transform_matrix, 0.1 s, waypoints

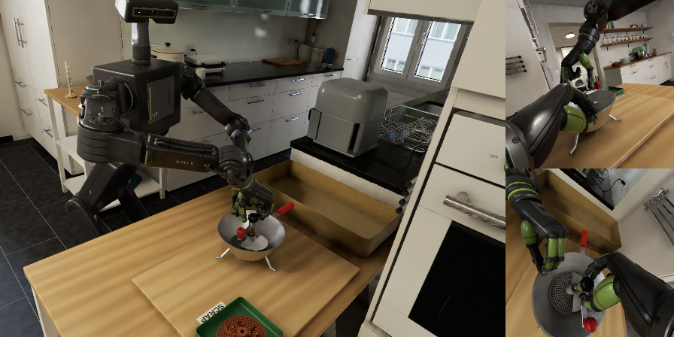R 558 -248 972, -2 -1 -100, 64 76 -2, 38, tips 15 20 124, 24 73 125, 6 73 126, -10 40 66, -22 39 60. L 485 -187 926, 6 -71 -70, -63 51 -58, 0, tips 16 -41 124, 24 -55 125, 8 -51 125, -10 -43 56, -22 -42 50. Base. Camera 766 -1016 1527, -25 86 -45, 94 33 10
right matrix: -0.765 0.644 -0.019 0.558 0.644 0.765 -0.012 -0.248 0.007 -0.022 -1.000 0.972; gripper: 0.038; thumb: 0.015 0.020 0.124; index: 0.024 0.073 0.125; middle: 0.006 0.073 0.126; ring: -0.010 0.040 0.066; little: -0.022 0.039 0.060
left matrix: -0.775 -0.629 0.061 0.485 -0.475 0.515 -0.714 -0.187 0.418 -0.582 -0.698 0.926; gripper: 0.000; thumb: 0.016 -0.041 0.124; index: 0.024 -0.055 0.125; middle: 0.008 -0.051 0.125; ring: -0.010 -0.043 0.056; little: -0.022 -0.042 0.050
base: 0.000 0.000 0.000

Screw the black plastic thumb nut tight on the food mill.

right matrix: -0.997 -0.072 -0.016 0.559 -0.072 0.997 -0.016 -0.249 0.017 -0.014 -1.000 0.973; gripper: 0.039; middle: 0.006 0.074 0.125; ring: -0.010 0.040 0.065; little: -0.021 0.039 0.060
left matrix: -0.775 -0.629 0.062 0.484 -0.476 0.516 -0.712 -0.187 0.416 -0.581 -0.700 0.926; thumb: 0.015 -0.059 0.117; index: 0.024 -0.051 0.123; middle: 0.004 -0.037 0.116; ring: -0.010 -0.042 0.056; little: -0.022 -0.041 0.051
